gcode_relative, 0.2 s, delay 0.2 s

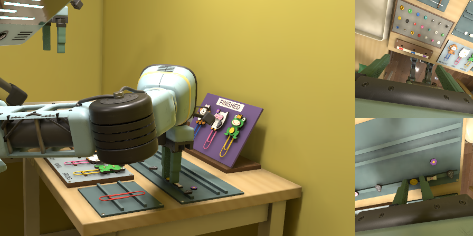R 514 -320 14, 1 0 -100, -10 -99 0, 27. L 426 193 264, 0 0 -100, 0 -100 0, 110. Base. Camera -38 -1115 346, 57 80 -20, 82 -57 5

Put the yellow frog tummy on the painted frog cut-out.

T1 G91 G1 X0.0 Y0.0 Z0.0 A0.0 B0.0 C0.0 S14.1
